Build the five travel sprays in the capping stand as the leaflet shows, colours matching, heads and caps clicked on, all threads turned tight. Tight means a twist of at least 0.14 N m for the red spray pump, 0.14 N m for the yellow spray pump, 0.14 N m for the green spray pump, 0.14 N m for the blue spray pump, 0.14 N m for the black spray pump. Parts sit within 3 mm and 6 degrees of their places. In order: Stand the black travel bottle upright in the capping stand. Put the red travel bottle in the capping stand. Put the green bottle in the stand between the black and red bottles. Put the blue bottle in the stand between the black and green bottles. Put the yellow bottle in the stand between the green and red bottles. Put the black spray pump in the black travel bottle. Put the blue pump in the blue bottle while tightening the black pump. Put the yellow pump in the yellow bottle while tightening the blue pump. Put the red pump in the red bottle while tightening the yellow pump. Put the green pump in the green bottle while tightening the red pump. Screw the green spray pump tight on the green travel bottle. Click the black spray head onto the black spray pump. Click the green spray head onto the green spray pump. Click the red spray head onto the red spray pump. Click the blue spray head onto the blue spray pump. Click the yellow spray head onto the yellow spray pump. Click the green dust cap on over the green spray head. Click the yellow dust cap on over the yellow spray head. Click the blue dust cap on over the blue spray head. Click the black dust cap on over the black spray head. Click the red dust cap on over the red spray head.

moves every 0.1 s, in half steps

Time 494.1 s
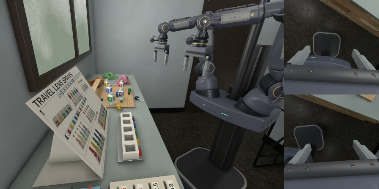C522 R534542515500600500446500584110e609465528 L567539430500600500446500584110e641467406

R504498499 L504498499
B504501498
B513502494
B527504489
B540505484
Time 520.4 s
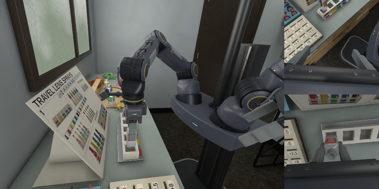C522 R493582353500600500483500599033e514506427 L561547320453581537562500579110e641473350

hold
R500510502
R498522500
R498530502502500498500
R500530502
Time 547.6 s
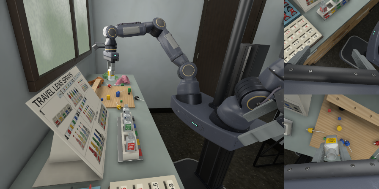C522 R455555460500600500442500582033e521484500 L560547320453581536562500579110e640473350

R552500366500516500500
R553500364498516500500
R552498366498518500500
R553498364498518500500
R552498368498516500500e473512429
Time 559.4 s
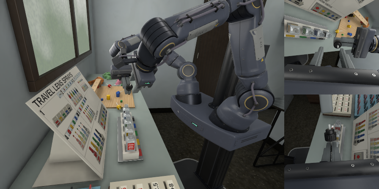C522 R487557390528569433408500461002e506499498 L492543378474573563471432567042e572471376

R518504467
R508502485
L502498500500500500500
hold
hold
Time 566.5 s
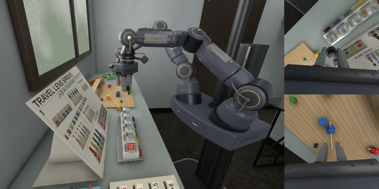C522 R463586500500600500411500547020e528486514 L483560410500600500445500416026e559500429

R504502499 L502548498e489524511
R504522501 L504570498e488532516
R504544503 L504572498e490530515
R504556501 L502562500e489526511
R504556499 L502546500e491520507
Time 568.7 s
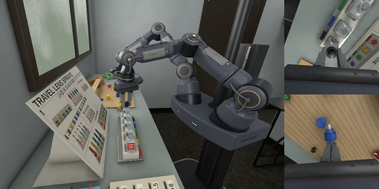C522 R463592499500600499411500545002e527488515 L483581410499600500416499446026e557505431

R495408446486460504500 L504504499500616498500
R495414416479440507500e521488503 L504504499500614500500e495480478
R494416402474430505500 L504504498500614500500
R496420402472428502500 L504504498500616498500
R496426406473432497500 L504502498500618498500e494482472
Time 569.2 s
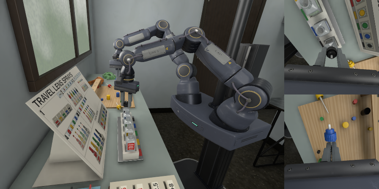C522 R461569480501598481400500495002e531485515 L483581410500600500411499545026e556499425

R500438421479442497500 L504502498500614498500
R501452441483456496500 L504504498500616500500
R503468459490472497500 L504504498500616500500e494482472
R501484480494486499500 L504504498500616500500
L504502498498616500500
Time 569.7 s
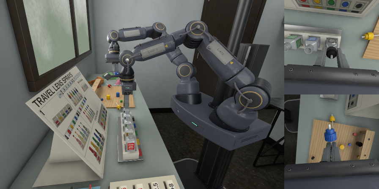C522 R461558466512595471408500461002e525489514 L483581410500600501492499600026e555494417

L504502498498616500500e494488469
L504502498500614500500
L504504498500618500500
L502504498500618502500e492490467
L502502498500616502500
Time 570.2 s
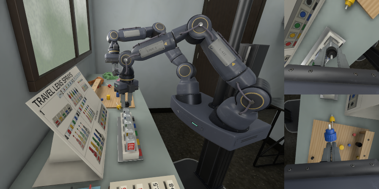C522 R461558466512595470408500461002e525489514 L483582410500600500581499559026e554490408

L502502498500616500500
L502504498500614500500e490494465
L502504498500618502500
L502502498502616502500
L502502498502616502500e491500465
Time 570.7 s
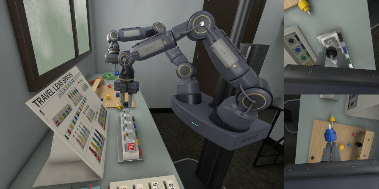C522 R461558466512595470408500461002e525489514 L483582410501600500592499461026e552488399

L502502498502608500500
L502504500500594502510
L502504500500558502508
R504498498 L502502498502524500500
L502500498
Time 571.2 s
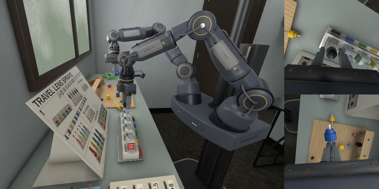C522 R461559466512595470408500461002e525489514 L483582409501600500550500413034e551488393

hold
L502498500500500502500
L502498500
hold
hold
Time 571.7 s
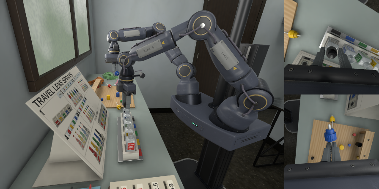C522 R461558466512595470408500461002e525489514 L483582410500600500550500413034e551488393

L504498499500462500500
L504498499500424500500
L504498499500400500500e505502538
L502500498500390500500
L502500500500382500500
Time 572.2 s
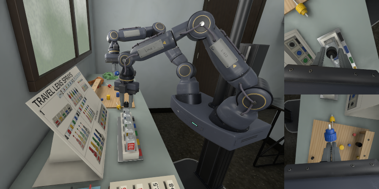C522 R461558466512595470408500461002e525489514 L483582410500600501596500472034e552488399

L502498498500384500500
L504498498500384500500e505512542
L504498498500384498500
L502498500500384498500
L502498500500382500500
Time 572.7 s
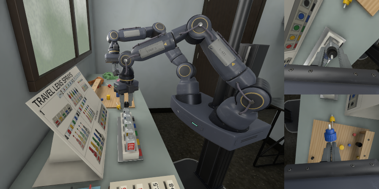C522 R461559466512595470408500461002e525489514 L483582409501600501572499570034e554490409

L502500500498384500500e505518540
L502498500500384500500
L502498500500384500500
L504498498500384500500e503522536
L504500499500382500500
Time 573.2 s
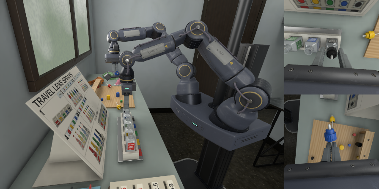C522 R461559466512595470408500461002e525489514 L483582409500600500475500597034e556494418

L504500499500382500500
L502498498500384500500e500524530
L502498498500382500500
L502498500500384500500
L504498499500382500500e499526524
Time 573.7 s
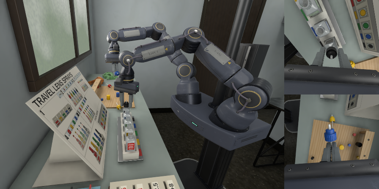C522 R461559466512595470408500461002e525489514 L483582410500600500404500527034e556500426

L502498500500384500500
L502498500500380500500e499530524
L502500498500382500500
L504500498500386500500
L504498498500392500500e498524518
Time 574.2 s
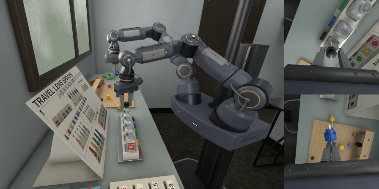C522 R461558466512595470408500461002e525489514 L483582409500600500428501430034e556506431

L504498499500406500482
L502498500500442500500
hold
L502498498500496500500
hold
